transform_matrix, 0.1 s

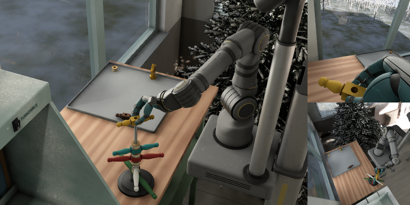R 318 298 287, 43 37 -82, 66 -75 1, 16, tips 13 26 103, 17 54 105, 3 55 105. Base. Camera -125 1257 1149, 30 -74 -60, -92 -39 2
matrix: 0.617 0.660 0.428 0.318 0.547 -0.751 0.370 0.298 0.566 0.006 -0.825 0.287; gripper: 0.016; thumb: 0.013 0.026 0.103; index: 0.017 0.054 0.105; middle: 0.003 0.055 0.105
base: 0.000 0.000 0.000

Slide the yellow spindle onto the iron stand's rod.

matrix: 0.615 0.660 0.432 0.318 0.548 -0.751 0.368 0.299 0.567 0.010 -0.823 0.282; gripper: 0.000; thumb: 0.015 0.042 0.098; index: 0.017 0.042 0.101; middle: 0.003 0.050 0.103
